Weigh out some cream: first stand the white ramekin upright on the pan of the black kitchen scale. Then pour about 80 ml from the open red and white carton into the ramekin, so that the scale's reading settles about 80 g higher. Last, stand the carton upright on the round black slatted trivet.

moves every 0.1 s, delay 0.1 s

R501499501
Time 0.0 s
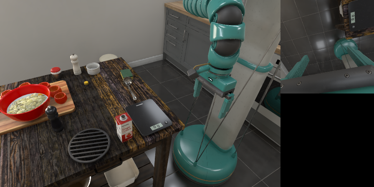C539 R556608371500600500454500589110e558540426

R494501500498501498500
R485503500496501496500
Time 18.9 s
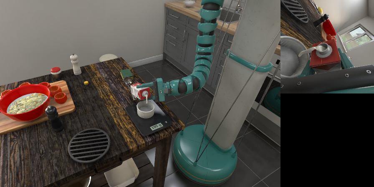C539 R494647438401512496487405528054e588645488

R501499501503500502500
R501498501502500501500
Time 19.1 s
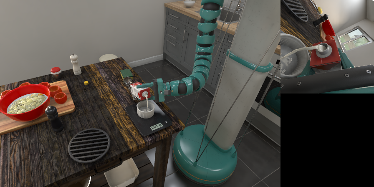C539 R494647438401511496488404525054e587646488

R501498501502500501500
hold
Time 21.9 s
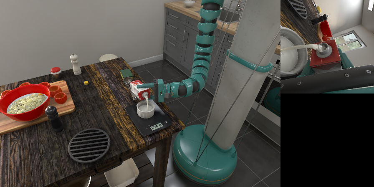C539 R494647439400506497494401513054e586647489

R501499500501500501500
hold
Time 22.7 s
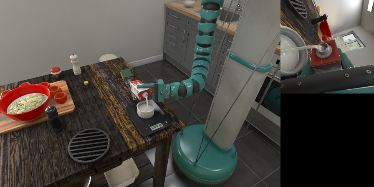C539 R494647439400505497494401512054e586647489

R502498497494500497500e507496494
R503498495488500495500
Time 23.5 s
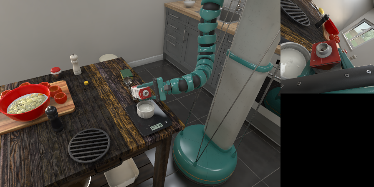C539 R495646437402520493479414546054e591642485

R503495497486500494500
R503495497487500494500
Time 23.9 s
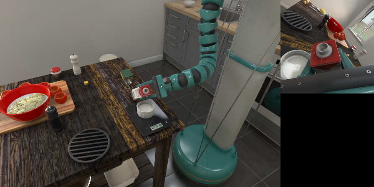C539 R496645436404527489472426561054e593640484

hold
hold
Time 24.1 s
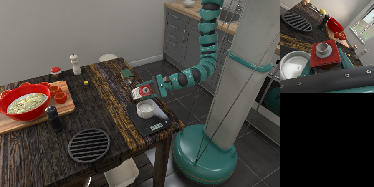C539 R496645436404527489472426561054e593640484

R499495499497500499500
R495491498494500497500
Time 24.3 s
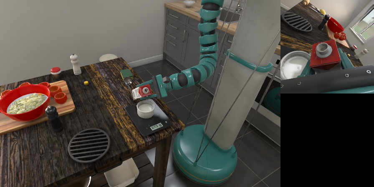C539 R495644435405527488471427562054e593639484

R487489497490499495500
R480488495487498493500
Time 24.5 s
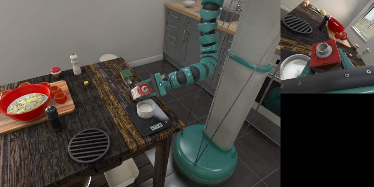C539 R493642435406530485468433567054e591637482

R474487492485498493500
R471486489485498493500
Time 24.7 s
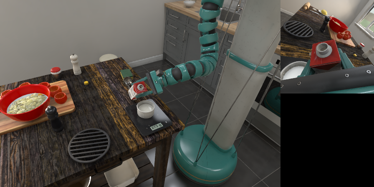C539 R487640433408533481464443574054e588634479

R469486487485497493500
R468486485484497493500
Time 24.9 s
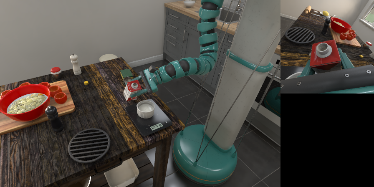C539 R480637430410536475459454579054e582631476

R467486482484497492500
R467487478485497492500
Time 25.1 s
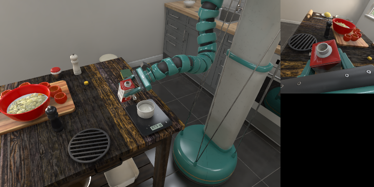C539 R473635427413538469455466583054e574628474

R465486473485496492500
R465486470485496492500
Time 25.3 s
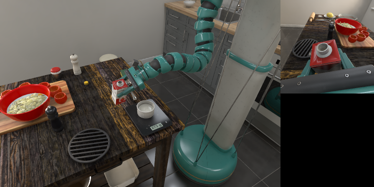C539 R465632421416539462452478585054e565624471

R467485466487496492500
R469485463489496493500
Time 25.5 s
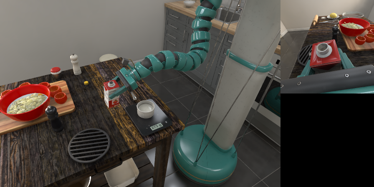C539 R457629414419540456449490585054e555620469

R471486460492496495500
R474488458496496496500
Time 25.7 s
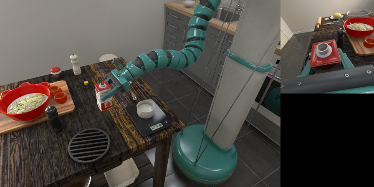C539 R450627405422540452446498584054e545615466

R477488456498495498500
R480488455500495500500
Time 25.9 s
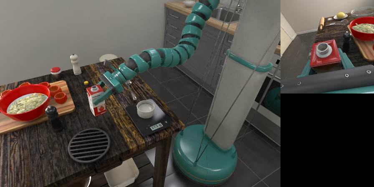C539 R444624396424540449444500583054e536609463

R484491456501496500500
R488491458500496500500
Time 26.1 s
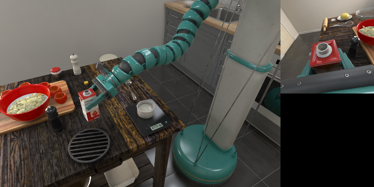C539 R440623386425540447442499581054e528602459

R493494466
R497495475500498500500
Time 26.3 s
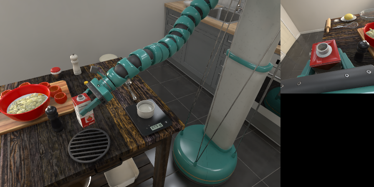C539 R438621378426540445440499580054e523595455

R500498487
R502498496500499499500
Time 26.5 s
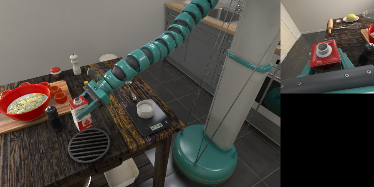C539 R437621375427540445439499579054e521592453

R502498499
hold
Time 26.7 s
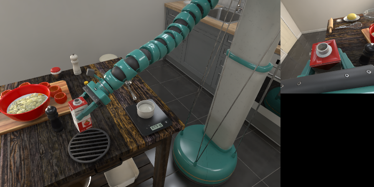C539 R437621375428540444439500579054e521591453

hold
R502501500e500504498
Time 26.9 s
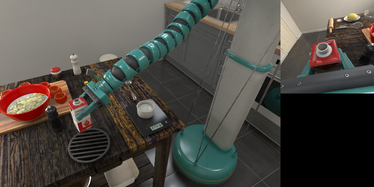C539 R437621375428540444439500579054e521591453

R502508500e500510498
R501516500e499516499
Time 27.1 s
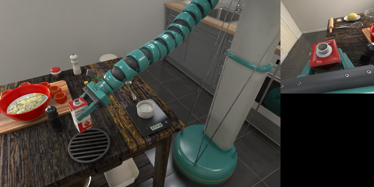C539 R437623375428540444439500579054e521594452

R501522501e499520499
R501523501e499520499
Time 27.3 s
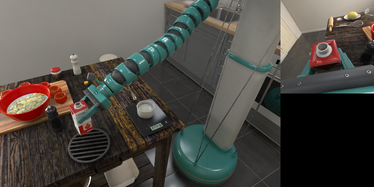C539 R437629375428540444439500579054e521598452

R502520500e499518499
R502518500e499518499
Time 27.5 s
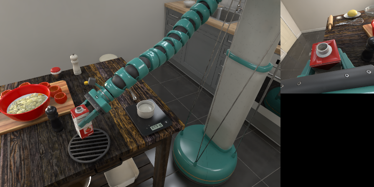C539 R437633375428540444439500579054e521603452

R502517500e499518499
R502517500e499518499
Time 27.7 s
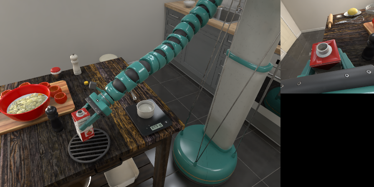C539 R437638375428540444439500579054e521607452

R502518500e499518499
R501518500e499518499
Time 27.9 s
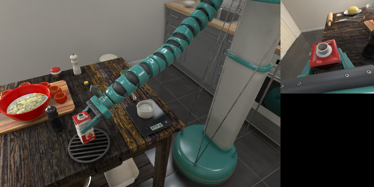C539 R437642375428540444439500579054e521611452

R501519500e499518499
R502517500e499518499
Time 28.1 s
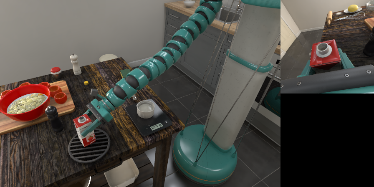C539 R437646375428540444439500579054e521616452

R502512501e498516500
R501505500e498510500
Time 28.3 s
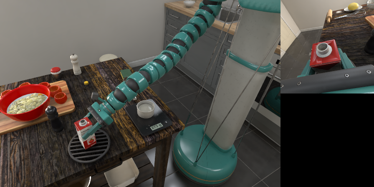C539 R437650375428541444439500579054e521620452

R501500500e498503499
Re498499499
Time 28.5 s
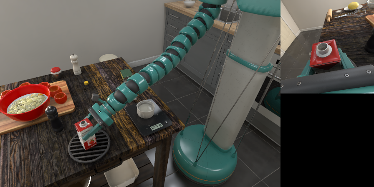C539 R437650375428541444439500579054e521621452

hold
hold
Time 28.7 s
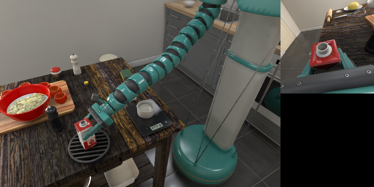C539 R437650375428540444439500579054e521621452

R502499500500500500540
R502499500500500500540
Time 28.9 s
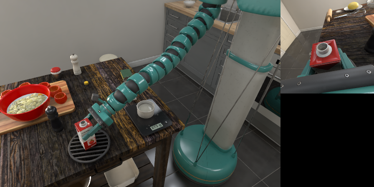C539 R437650375428541444439500579054e521621452

R501499500500500500540
R501499500500500500540
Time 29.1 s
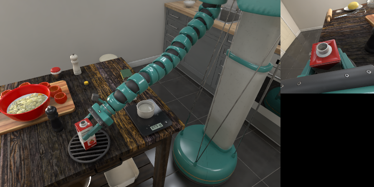C539 R437650375428541444439500579073e521620452

R501500500500500500537
hold
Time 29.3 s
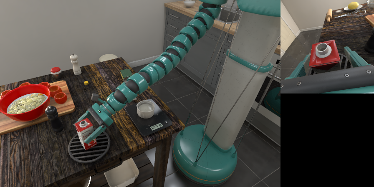C539 R437650375428541444439500579094e521620452

hold
hold
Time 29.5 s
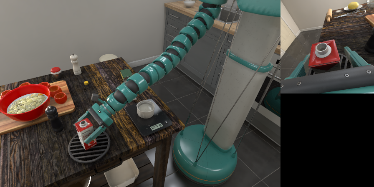C539 R437650375428541444439500579110e521620452

hold
hold
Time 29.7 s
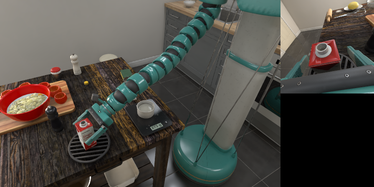C539 R437650375428541444439500579110e521620452

R502498500
R507496504
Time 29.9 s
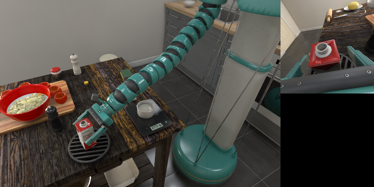C539 R437650375428541444439500579110e521620452

R514493509
R521490515
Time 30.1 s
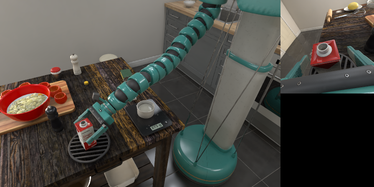C539 R441648377428541444439500579110e524624454

R526485519500500501500
R529485521
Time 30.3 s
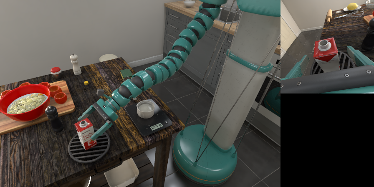C539 R445645381428540444439500579110e530628457

R530484521
R527485519
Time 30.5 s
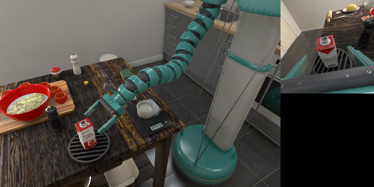C539 R451642386428540444439500579110e538631458

R521489515
R513493509
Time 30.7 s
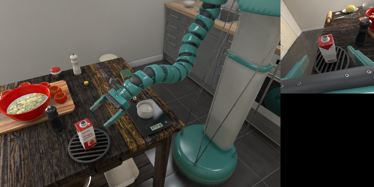C539 R456639389428540444439500579110e543633458

hold
R503500500
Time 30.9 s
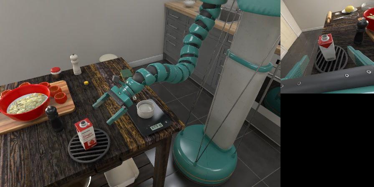C539 R457639390428540444439500579110e545633459

hold
hold
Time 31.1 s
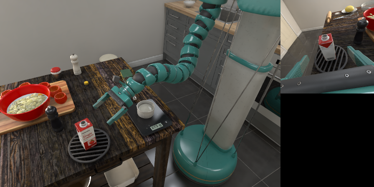C539 R457639390428540444439500579110e545633459

hold
R501499499
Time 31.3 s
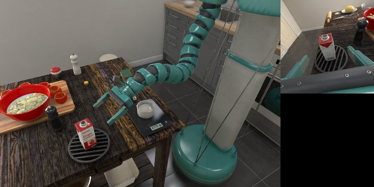C539 R457639390428540444439500579110e545633458

R502498499
R502498499
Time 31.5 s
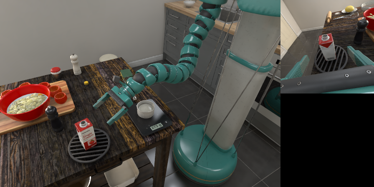C539 R457639390428540444439500579110e545633458

hold
hold
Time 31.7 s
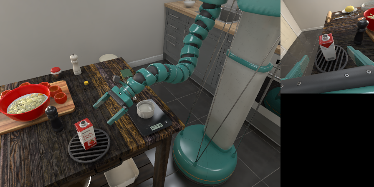C539 R457638390428540444439500579110e545633458

hold
hold
